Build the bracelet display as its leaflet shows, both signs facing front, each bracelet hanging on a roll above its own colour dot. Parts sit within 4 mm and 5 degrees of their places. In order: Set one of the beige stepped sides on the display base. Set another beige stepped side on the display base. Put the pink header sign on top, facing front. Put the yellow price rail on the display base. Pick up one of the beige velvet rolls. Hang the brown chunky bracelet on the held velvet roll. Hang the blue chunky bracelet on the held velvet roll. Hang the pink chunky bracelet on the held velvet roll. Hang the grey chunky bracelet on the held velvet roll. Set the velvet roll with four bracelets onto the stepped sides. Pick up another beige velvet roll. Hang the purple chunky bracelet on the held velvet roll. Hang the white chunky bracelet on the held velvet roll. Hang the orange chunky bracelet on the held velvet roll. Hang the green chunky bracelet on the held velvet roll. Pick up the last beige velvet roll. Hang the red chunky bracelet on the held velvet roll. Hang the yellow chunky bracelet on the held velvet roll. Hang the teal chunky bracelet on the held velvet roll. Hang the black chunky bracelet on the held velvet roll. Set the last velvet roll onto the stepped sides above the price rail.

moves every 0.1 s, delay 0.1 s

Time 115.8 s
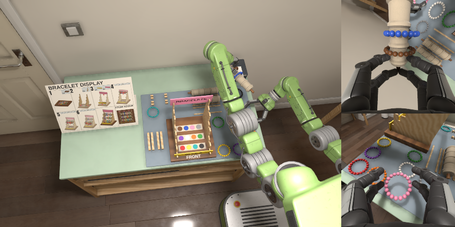C565 R612845406430563465443481580059t519462647i518538647m482541647r482458647e684812356 L575793447540587530430550448030t519523645i518477646m482493640r482509642e578765360

R505460479528500521500m500489499r500511499 L502498498i502535483m501523483r502487495
R504461479529499522500r500512499 Li502535483m501523483r502487495
R503461481529499522500m500488498r500512498 Li502535483m501523483r502487495
R501459484528499521500r500513498 Li502535483m501523483r502487495
R499456489527499521500m500487498 Li502535483m501523483r502487495
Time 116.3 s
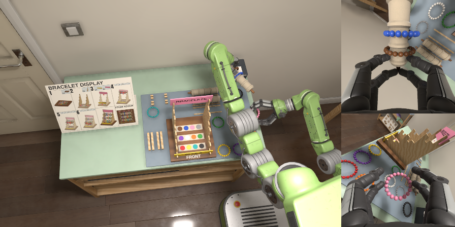C565 R613826398412546491458430558060t519462647i518538647m482541647r482459647e692823337 L576793447540587530430550448030t519523645i518477646m482493640r482509642e578765361

R496455494527498521500r500514498 Li502535483m501523483r502487495
R494455502527499521500m500486498r500514498 Li502535483m501523483r502487495
R492457508525499520500r500515498 Li502535483m501523483r502487495
R492462512521499517500m500485498 Li502535483m501523483r502487495
R493470513517499514500r500516498 Li502535483m501523483r502487495
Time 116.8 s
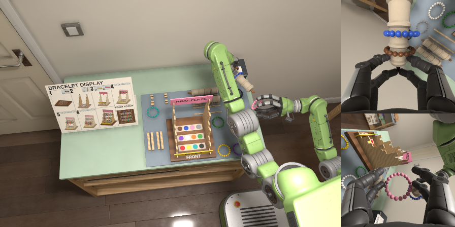C565 R609802398401513504488402516060t519462647i518538647m482541647r482459647e695827330 L576793447540587530430550448030t519523645i518477646m482493640r482509642e578765361

R496480509512500510500m500484498 Li502535483m502523483r502487495
R498488505507500507500r500517498 Li502535483m502523483r502487495
R500494502r500517497 Li502535483m502523483r502487495
R501497499501500501500m500483498r500518497 Li502535483m502523483r502487495
R501499499 Li502535483m502523483r502487495
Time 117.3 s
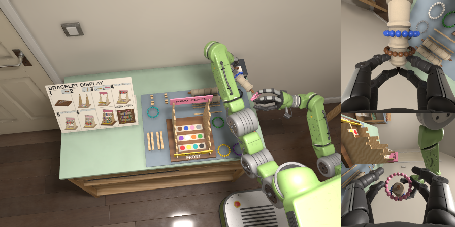C565 R607794402400499504501400500060t519462647i518538647m482541647r482460647e694827334 L576793447540587530430550449030t519523645i518477646m482493640r482509642e578765361

Rm500482498r500518497 Li502535483m502523483r502487495
R500500500r500519497 Li502535483m502523483r502487495
R496500506499498500500m500481497 Li502535483m502523483r502487495
R491500514499497500500m500480497r500519497 Li502535483m502523483r502487495
R485500524499497499500r500520497 Li502535483m502523483r502487495
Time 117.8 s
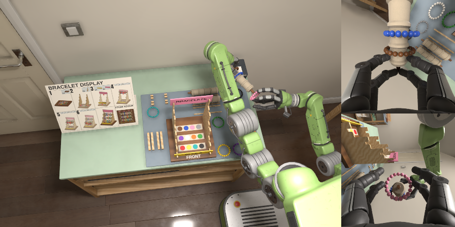C565 R605794405400499501501400501060t519462647i518538647m482541647r482460646e692826338 L576793447540587530430550449030t519523645i518477646m482493640r482509642e578765361

R480500529m500479497 Li502535483m502523483r502487495
R479499529r500521497 Li502535483m502523483r502487495
R481500525m500478497 Li502535483m502523483r502487495
R485501519 Li502535483m502523483r502487495
R490502513t500496500i500504500m500481497r500518497 Li502535483m502523483r502487495
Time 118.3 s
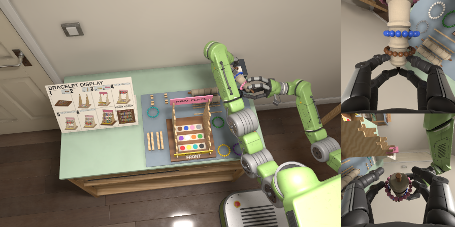C565 R595795419400500499500400502060t519462647i518538647m482540647r482460646e686819350 L576793447540587530430550448030t519523645i518477646m482493640r482509642e578765361

R495504507t500491500i500509500m500487499r500512499 Li502535483m502523483r502487495
R499504503t500486500i500514500m500495500r500505500 Li502535483m502523483r502487495
Ri500512500m500497500r500503500 Li502535483m502523483r502487495
R501501499m500499501r500500501 Lt499475489i502535482m502523483r502487494
R501500499m500501501r500498501 Li502535482m502523483r502487494
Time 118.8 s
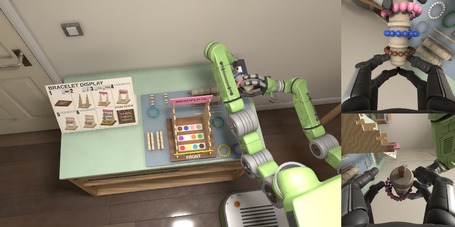C565 R593797422400500500500400502086t519448647i518551647m482542647r482459647e684817353 L576793447540587530430550449030t519523645i518478646m482493640r482509642e578765360

Rm500502500r500496500 Li502535482m502523483r502487494
Rm500503500r500493500 Li502535483m502523483r502487495
Rm500505499r500491499 Li502535483m502523483r502487495
Rm500506499r500492499 Li502535483m502523483r502487495
Rm500506499 Li502535483m502523483r502487495
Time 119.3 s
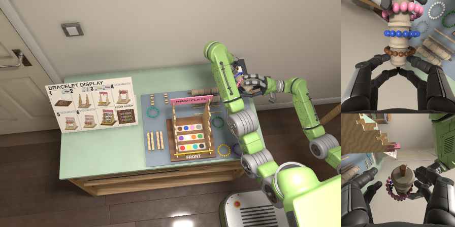C565 R593797422400500500500400502089t519448647i518553647m482547647r482451647e684817353 L576793447540587530430550449030t518523645i518478646m482493640r482509642e578765360

Rm500505500 Li502535483m502523483r502487495
Li502535483m502523483r502487495
R503499499m500502500 L501499498499500499500i502535483m502523483r502487495
R505499499 Li502535483m502523483r502487495
R510499499 Li502535483m502523483r502487495
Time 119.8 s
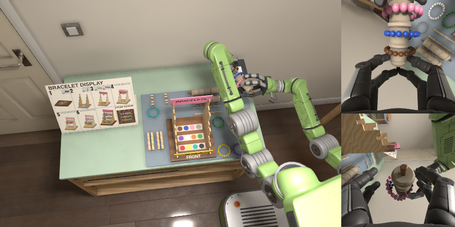C565 R593797422400500500500400502089t519448647i518553647m482553647r482448646e684817353 L576793447541587529431550448030t518523645i518478646m482493640r482509642e578765361

R517499499 Li502535483m502523483r502487495
R529499499 L502499498i502535483m502523483r502487495
R536499499498501500500t500503500i500497500m500497500r500503500 Li502535483m502523483r502487495
R533501498489507500500t500505500i500495500m500495500r500505500 Li502535483m502523483r502487495
R525504498479514500500 Li502535483m502523483r502487495
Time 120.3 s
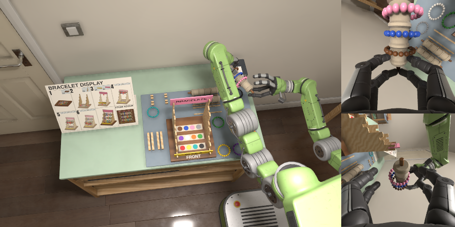C565 R606797422400501502499400505087t519449647i518552647m482552647r482449646e689819351 L576793447541587529431550448030t518523645i518478646m482493640r482509642e578765361

R516509499473518499500i500495500m500495500r500506500 Li502535483m501523483r502487495
R509513500470520499500t500511499i500483499m500483499r500518499 Li502535483m501523483r502487495
R503519502470520500500t500501500i500499500m500499500r500500501 Li502535483m501523483r502487495
R500525505470520501500t500498500i500503500r500496500 Li502535483m501523483r502487495
R496532507470521500500 Li502535483m501523483r502487495
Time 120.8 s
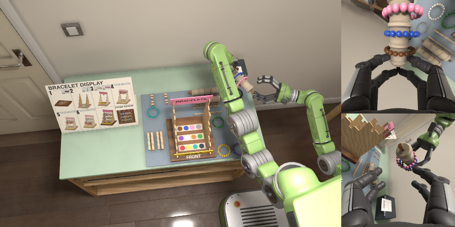C565 R612805424406511533508415553068t519457646i518541647m482542647r482459647e694825336 L576793446541587529431550448030t518523645i518478646m482493640r482509642e578765361

R493536507471521500500 Li502535483m501523483r502487495
R488539506472520500500 Li502535483m501523483r502487495
R484542505472519501500r500499500 Li502535483m501523483r502487495
R481543504472519501500 Li502535483m501523483r502487495
R479543504473519500500 Li502535483m501523483r502487495
